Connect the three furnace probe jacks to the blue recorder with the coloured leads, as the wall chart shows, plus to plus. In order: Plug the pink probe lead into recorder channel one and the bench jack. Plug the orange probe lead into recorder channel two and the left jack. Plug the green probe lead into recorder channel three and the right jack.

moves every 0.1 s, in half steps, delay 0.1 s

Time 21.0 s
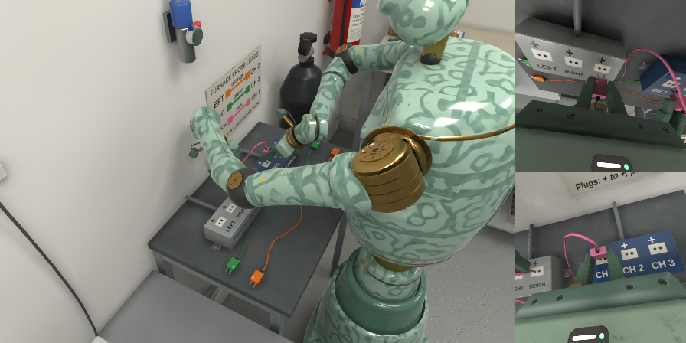C543 R505711488439573532547500588024e570651533 L485711453540589479548500588024e494657400

R502514499 L502516499
R502512499e498500497 L502514499498500501500
R502514499e496500497 L502514499
R500516500 L500518500
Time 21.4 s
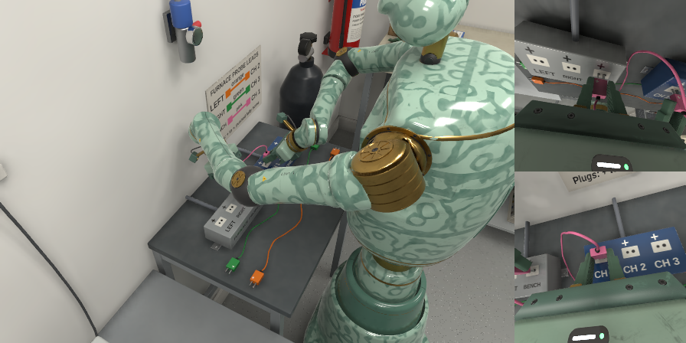C543 R505714488439573532547501588024e570652532 L485715453540589478548500588024e495658402

R500522500497500499500 L502524499
R500524500498500497500 L501524497
R500522500497500495500 L501522497
R500524500 L501524497
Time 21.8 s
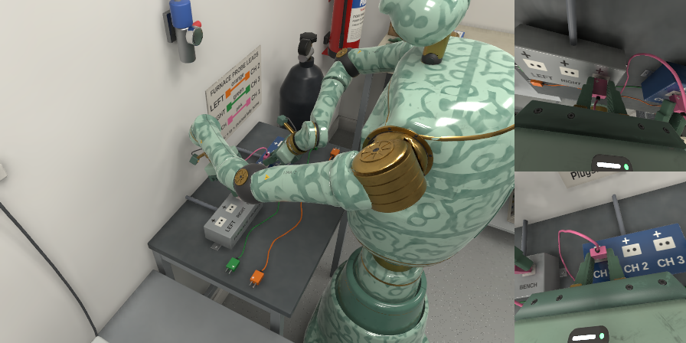C543 R506716488439572532548501588024e570653532 L484717454540589477548501588024e497658404

R500518500
R500514500
R500506500499500498500 L501506497
R500498500500500500500 L501498497
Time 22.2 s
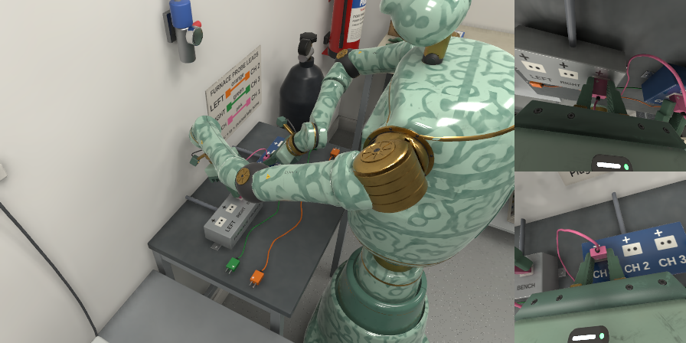C543 R505717488440573532548501588024e570654532 L484718454540589477548501588024e497658404

R500496500 L501496497
hold
hold
R500498500501500502520 L501498497500500500520
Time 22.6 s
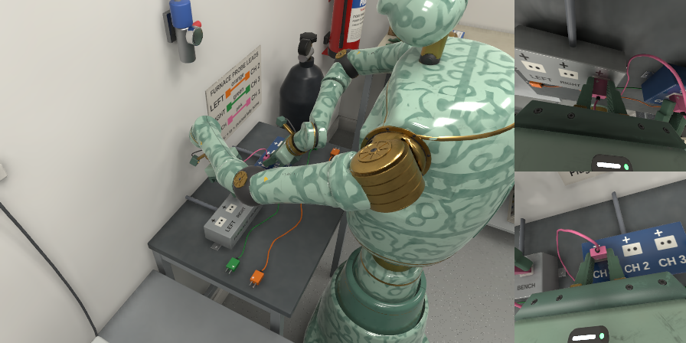C543 R505717488440573532548501588024e570654532 L484718454540589478548500588024e497659403

hold
R502502499 L502500499
R502502499
hold
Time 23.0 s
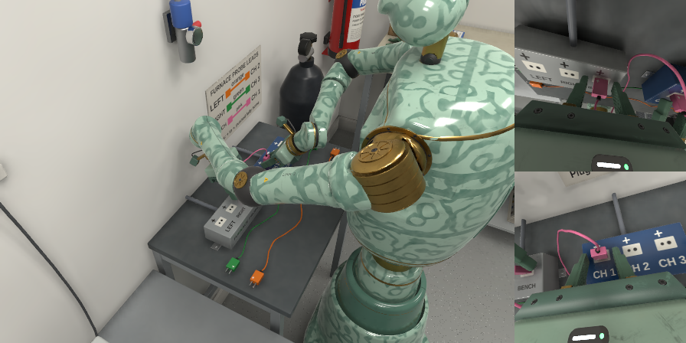C543 R505717488439573532548501588044e571654532 L485718453540589478548500588044e497659402

hold
hold
hold
R510482494e499492503 L500482500502500503500
R519462489501498497500e499486507 L499462498504498507500
